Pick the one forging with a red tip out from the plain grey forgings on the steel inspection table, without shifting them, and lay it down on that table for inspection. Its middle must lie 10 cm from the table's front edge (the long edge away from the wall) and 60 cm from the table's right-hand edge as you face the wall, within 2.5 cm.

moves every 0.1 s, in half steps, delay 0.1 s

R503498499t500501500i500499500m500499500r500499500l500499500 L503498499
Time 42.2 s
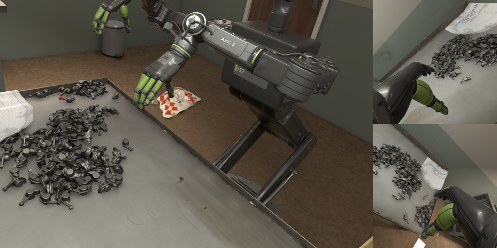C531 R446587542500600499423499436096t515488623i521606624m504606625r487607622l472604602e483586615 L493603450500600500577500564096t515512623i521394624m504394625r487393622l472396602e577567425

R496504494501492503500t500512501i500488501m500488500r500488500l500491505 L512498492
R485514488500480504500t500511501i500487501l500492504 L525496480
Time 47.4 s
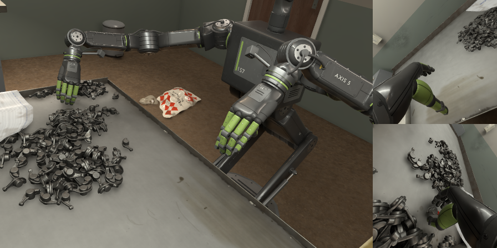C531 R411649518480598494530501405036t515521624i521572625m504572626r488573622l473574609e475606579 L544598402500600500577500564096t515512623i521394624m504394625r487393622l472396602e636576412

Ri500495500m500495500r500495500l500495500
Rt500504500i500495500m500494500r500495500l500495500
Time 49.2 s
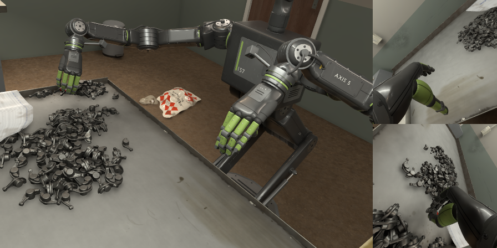C531 R413638516480598494530501405015t516531624i521560625m503561626r488555622l472556609e474603581 L544598402500600500577500564096t515512623i521394624m504394625r487393622l472396602e636576412

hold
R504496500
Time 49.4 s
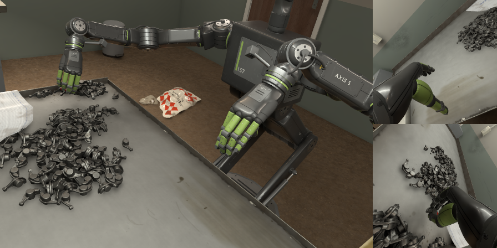C531 R414638516480598494530501405014t516531624i521559625m504561626r488555622l472556609e474603581 L544598402500600500577500564096t515512623i521394624m504394625r487393622l472396602e636576412

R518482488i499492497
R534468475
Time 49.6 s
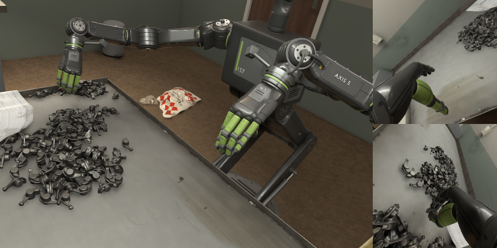C531 R414638516480598494530501405014t516531624i521559625m504561626r488555622l472556609e474603581 L544598402500600500577500564096t515512623i521394624m504394625r487393622l472396602e636576412

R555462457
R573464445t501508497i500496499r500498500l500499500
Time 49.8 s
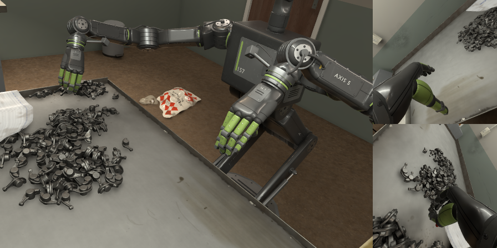C531 R417635513480598494530500405000t515540622i520554623m504556624r488555622l472556609e474603582 L544598402500600500577500564096t515512623i521394624m504394625r487393622l472396602e636576412

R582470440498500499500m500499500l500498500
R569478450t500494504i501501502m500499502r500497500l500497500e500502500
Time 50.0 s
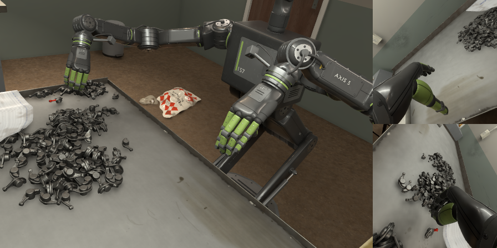C531 R425631507480598494530501405000t515543621i520554623m504553623r488554622l472556609e475604583 L544598402500600500577500564096t515512623i521394624m504394625r487393622l472396602e636576412

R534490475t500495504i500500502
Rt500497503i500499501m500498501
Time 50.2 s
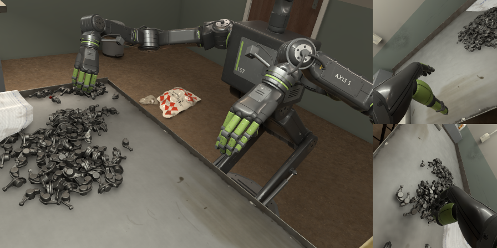C531 R433629501480598494530500405000t515542621i521554624m504553624r488553622l472554610e475605583 L544598402500600500577500564096t515512623i521394624m504394625r487393622l472396602e636576412

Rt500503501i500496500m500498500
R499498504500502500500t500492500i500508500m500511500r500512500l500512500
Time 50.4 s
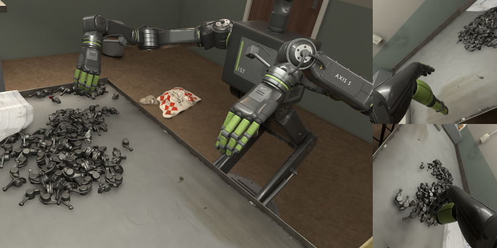C531 R433628501480598494530500405000t515538624i521554625m504552625r488551622l472553609e475604583 L544598402500600500577500564096t515512623i521394624m504394625r487393622l472396602e636576412

R491498505500508500500t500479500i500520500m500524500r500524500l500520500
R483500510500516500500t500474500i500525500m500523501r500524500l500526500
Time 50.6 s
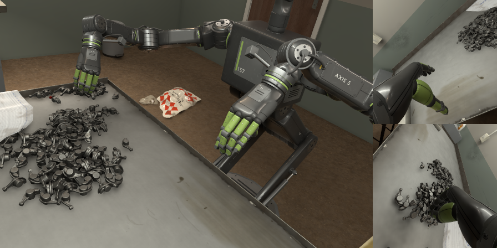C531 R433628501480598494529500404000t515539625i521553625m504553625r488553622l472555610e475604583 L544598402500600500577500564096t515512623i521394624m504394625r487393622l472396602e636576412

R473502515500522500500i500520500m500514500r500514500
R466504517499524502500i500511500m500509500r500510499l501512499
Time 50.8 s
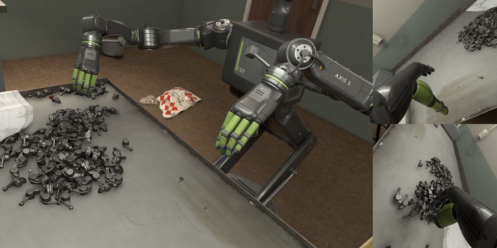C531 R431629502480598495524500403032t515523625i521569626m504571625r487571622l472571610e475604584 L544598402500600500577500564096t515512623i521394624m504394625r487393622l472396602e636576412

R460506519499524502500
R457506522500526500500r500504500
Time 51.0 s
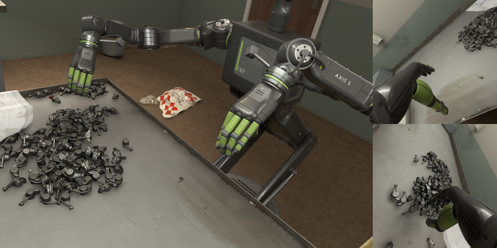C531 R427629503479598497515500401048t515514625i521579626m504576625r487577622l472580610e475604584 L544598402500600500577500564096t515512623i521394624m504394625r487393622l472396602e636576412

R457506522500526500500
R455506521499524502500
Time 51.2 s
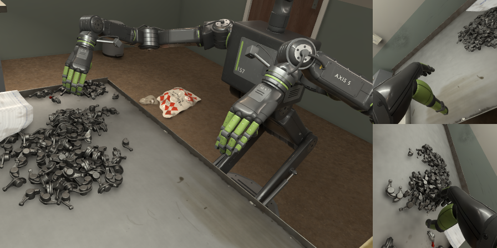C531 R422630506479598499505500400052t515513625i521580626m504580625r487581621l473583609e475604585 L544598402500600500577500564096t515512623i521394624m504394625r487393622l472396602e636576412

R457508522499524502500
R457508522500526500500
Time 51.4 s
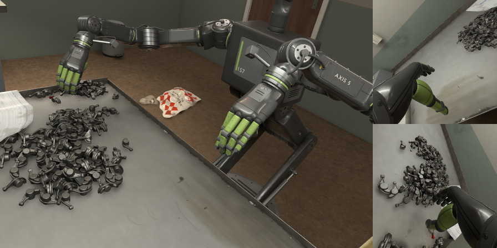C531 R417631508479598501496500400052t515513625i521580626m504580625r487581622l473583609e475604585 L544598402500600500577500564096t515512623i521394624m504394625r487393622l472396602e636576412

R457508522500526500500
R459510518499524502500
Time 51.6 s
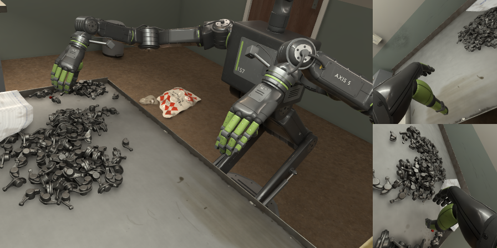C531 R412632510480598503486500401052t515513625i521580626m504580625r487581622l473583609e475604584 L544598402500600500577500564096t515512623i521394624m504394625r487393622l472396602e636576412

R463510518501524503500
R468510515502524501500
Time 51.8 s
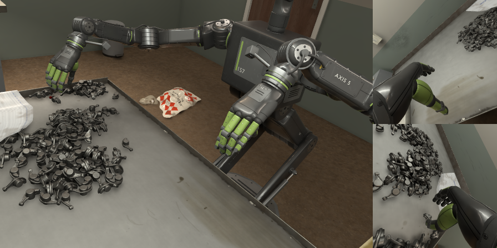C531 R408634512480598504477500403052t515513625i521580626m504580625r487581622l473583609e474604583 L544598402500600500577500564096t515512623i521394624m504394625r487393622l472396602e636576412

R479508511500520500500
R489506506499514502500
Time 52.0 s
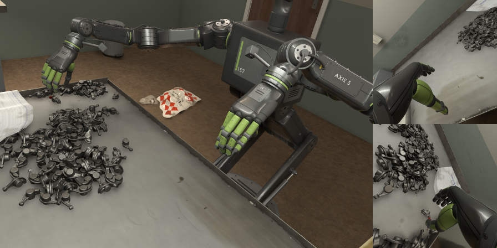C531 R404635514481598507468500405052t515513625i521580626m504580625r487581622l473583609e474603582 L544598402500600500577500564096t515512623i521394624m504394625r487393622l472396602e636576412

R497502503
hold
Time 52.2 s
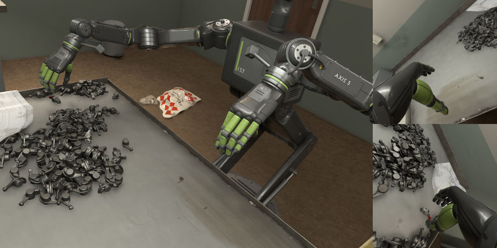C531 R402636515481598508462500407052t515513625i521580626m504580625r487581622l473583609e474604582 L544598402500600500577500564096t515512623i521394624m504394625r487393622l472396602e636576412

R502498501500500500500
hold
R500502500t500506500i500495500m500495500r500495500l500494500
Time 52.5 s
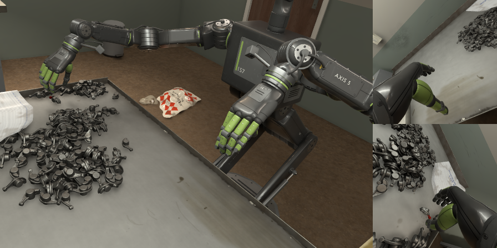C531 R402636515481598508462500408052t515513625i521580626m504580625r487581622l473583609e474604582 L544598402500600500577500564096t515512623i521394624m504394625r487393622l472396602e636576412

R492520499
R486536499i500495500m500495500r500495500l500494500
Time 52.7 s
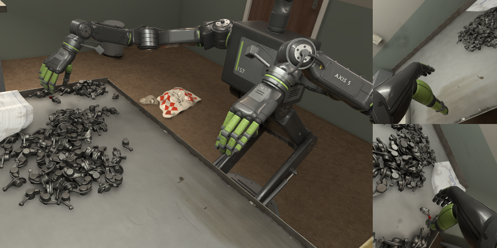C531 R402637515481598508462500408047t515515625i521578626m504578625r487578622l473580609e474604582 L544598402500600500577500564096t515512623i521394624m504394625r487393622l472396602e636576412

R490544498t500505500i500495500m500496500r500495500l500496500
R496540500t500503500i500498500m500499500
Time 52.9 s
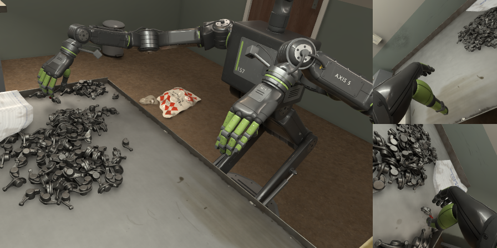C531 R400642514481598508462500408041t515519625i521575626m504575625r487576622l473577609e475605580 L544598402500600500577500564096t515512623i521394624m504394625r487393622l472396602e636576412

R501528503t500501500i500498500m500499500r500498500
R501516503t500504500i500497500m500498500
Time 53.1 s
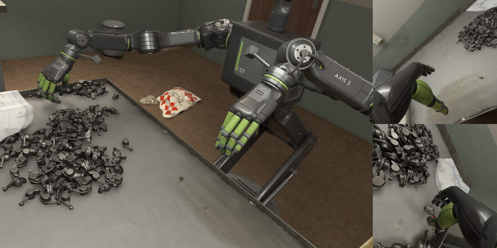C531 R399647514481598508462500408038t515521625i521573626m504574625r487573622l473575609e475607579 L544598402500600500577500564096t515512623i521394624m504394625r487393622l472396602e636576412

R502506501t500501500i500499500m500499500
Rm500499500
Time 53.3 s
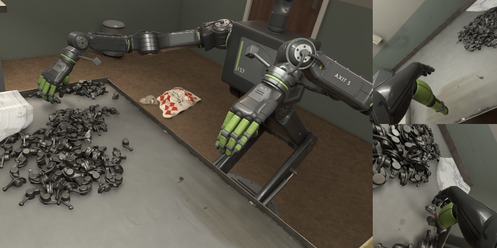C531 R399648515481598508462500408035t515522625i521572626m504573625r488573622l473575609e475608579 L544598402500600500577500564096t515512623i521394624m504394625r487393622l472396602e636576412

hold
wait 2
R501500503
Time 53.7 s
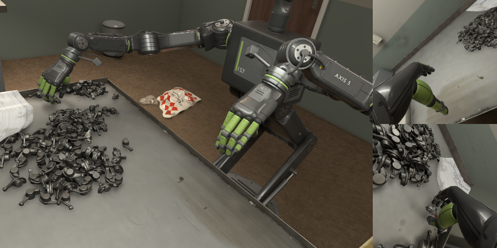C531 R399648514481598508462500408035t515522625i521572626m504572625r487573622l473575609e475608579 L544598402500600500577500564096t515512623i521394624m504394625r487393622l472396602e636576412

R501502503
R502502501
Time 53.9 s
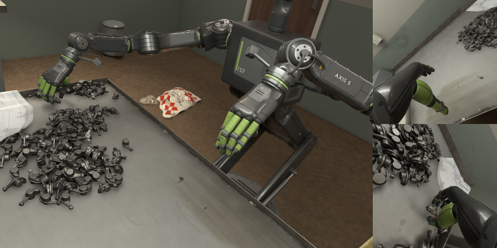C531 R399649514481598508462500408035t515522625i521572626m504572625r487573622l473575609e475608579 L544598402500600500577500564096t515512623i521394624m504394625r487393622l472396602e636576412

R502502501
R502502501
